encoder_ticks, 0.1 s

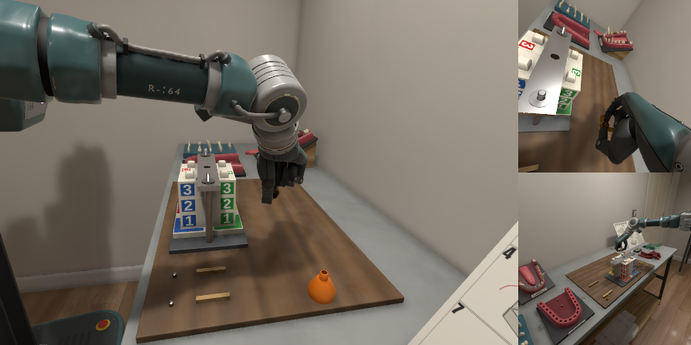R joints 95 71 -102 77 124 -60 -58, 564 -379 938, 1 0 -100, 60 80 0, 4, tips 18 33 106, 19 58 108, 6 45 62, -10 42 56, -22 41 51. Torso joints 662. Camera 378 -785 1151, 34 88 -34, 94 -35 5
3134,2852,885,2923,3455,1369,1392,4,18,33,106,19,58,108,6,45,62,-10,42,56,-22,41,51,662

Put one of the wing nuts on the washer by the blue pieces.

3122,2831,924,2887,3504,1221,1213,0,18,40,103,19,51,104,7,44,63,-11,42,57,-21,41,51,662
